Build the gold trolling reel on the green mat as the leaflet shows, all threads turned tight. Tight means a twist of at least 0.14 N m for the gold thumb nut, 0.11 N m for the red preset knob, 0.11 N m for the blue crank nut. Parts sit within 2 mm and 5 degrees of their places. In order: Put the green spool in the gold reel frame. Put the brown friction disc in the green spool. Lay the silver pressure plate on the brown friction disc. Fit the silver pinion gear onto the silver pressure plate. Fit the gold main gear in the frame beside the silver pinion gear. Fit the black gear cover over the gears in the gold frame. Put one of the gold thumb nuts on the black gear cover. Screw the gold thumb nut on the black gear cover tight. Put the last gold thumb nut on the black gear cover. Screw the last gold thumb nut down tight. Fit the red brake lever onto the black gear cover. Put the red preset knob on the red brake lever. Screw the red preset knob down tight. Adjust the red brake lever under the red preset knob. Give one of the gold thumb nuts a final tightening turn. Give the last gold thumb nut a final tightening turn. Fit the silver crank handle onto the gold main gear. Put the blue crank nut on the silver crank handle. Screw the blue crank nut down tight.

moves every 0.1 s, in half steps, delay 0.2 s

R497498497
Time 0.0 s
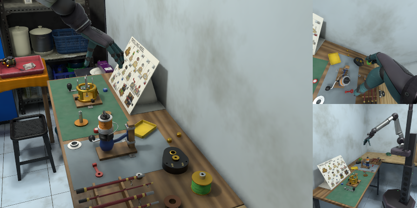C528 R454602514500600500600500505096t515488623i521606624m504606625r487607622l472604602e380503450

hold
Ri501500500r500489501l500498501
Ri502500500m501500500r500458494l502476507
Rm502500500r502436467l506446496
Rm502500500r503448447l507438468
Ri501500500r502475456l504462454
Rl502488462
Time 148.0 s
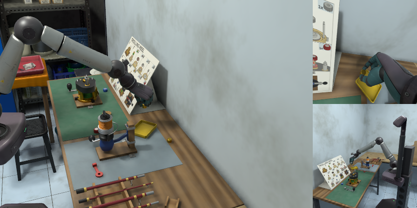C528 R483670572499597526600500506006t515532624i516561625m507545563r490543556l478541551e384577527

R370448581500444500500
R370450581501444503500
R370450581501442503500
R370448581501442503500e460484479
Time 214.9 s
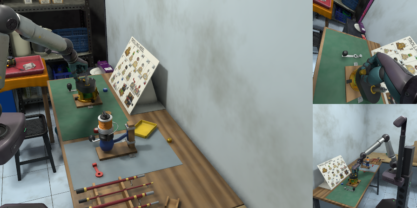C528 R400667624500600501523499597005t511532624i519561627m506544569r490541563l479541557e367570526

Rt504511497i500489497
Rt502503498i499496498
Rt502496499i499503499
Rt502495500i499504500
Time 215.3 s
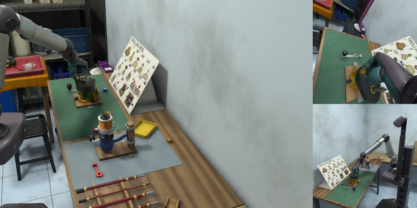C528 R401667624500600501523499597007t515532624i516562627m506544569r490541563l479541557e367570526

Rt501496500
Rt499498500
Ri500501500
Rt501500500
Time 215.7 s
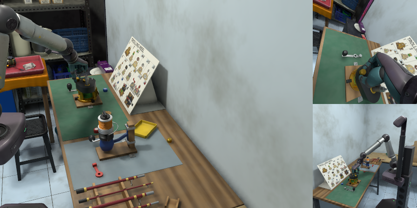C528 R401667624500600501523499597013t517527624i515566626m506544569r490541563l479541557e367570526

Rt500500501m500500502r500500501
Rt499500501i500501499m500499504r500500502l500499502
Rm500499504l500498503
Rt499506500i501492499r500499503
Ri500494500
R498498499497500501500t499506500m500500501
Rt500502499i500496499
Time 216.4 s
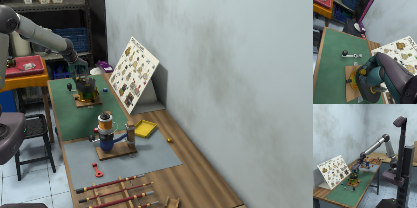C528 R401667624500600501523499597009t515530625i516564626m506543574r490541565l478539559e367570526

Rt501510497i502488496m500500499r500500498l500500499
Rt502518494i504481493m500500497r500500497l501500497
R497500497500504500500t502522492i504478491
R497500497500518500500m500500497r500500497l501501497
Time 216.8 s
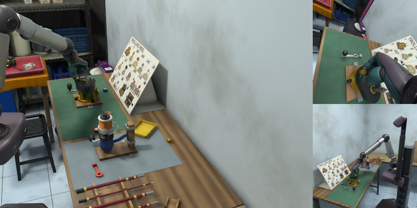C528 R401667624500600499523501597006t515532624i515562626m507543574r490540565l478539559e367570527

R497500497500532500500m500500497r500500497l501501497
R497498497501542498500m500500497
R499498497501540498500t504521493m500500497r500500497l500500498
R499498497501526498500
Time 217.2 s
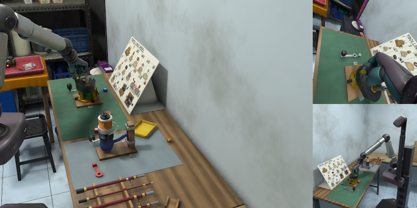C528 R400667624499600499535501594005t513533624i516561625m507544570r490540561l479540555e361568529

R499498497500512500500t506521493m500500497r500501497l500500498
hold
Rm500500497r500501498l500501498
R499498497
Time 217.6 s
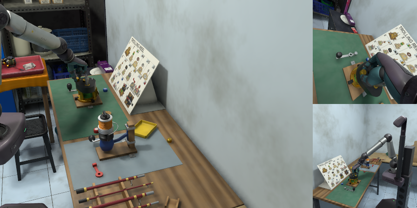C528 R400667624500600500549500587005t513533624i516561625m507544566r490540558l479540553e357568531

hold
Rt506521492m500501498r499501499l500501499
hold
hold
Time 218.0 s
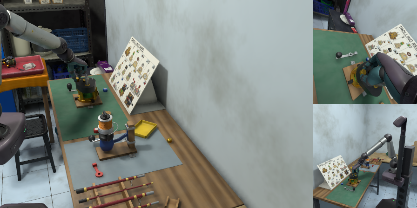C528 R400667624500600500549501587005t514533624i516561625m507544564r490541557l478541552e357568531

R499498497500508500500i503479492r500502499
R499498497500516500500
R499498497500522500500
R499498497500522500500
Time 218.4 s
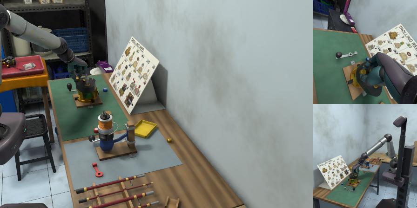C528 R401667624499600500551501586005t515533624i515561625m507545563r490543556l478542551e356568532

R499498497500522500500
R499498497501522498500
hold
hold
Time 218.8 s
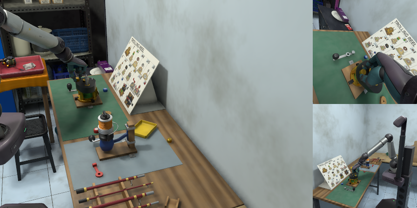C528 R401667624499600500562501578005t515533624i515561625m507545563r490543556l478542551e352568534

R499498497500502500500
hold
hold
R499498497500508500500
